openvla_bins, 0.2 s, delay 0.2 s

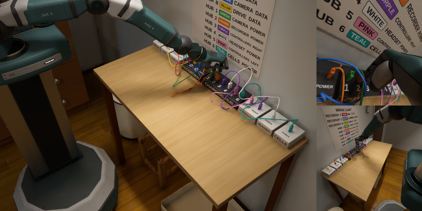R 261 -142 1330, 30 64 70, 95 -29 -14, 0, tips 21 44 80, 17 48 125, 6 43 74. Base. Camera 897, -5 -73 -68

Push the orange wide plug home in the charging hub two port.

128 129 129 128 128 128 0 128 128 128 128 128 128 128 128 128 128 128 128
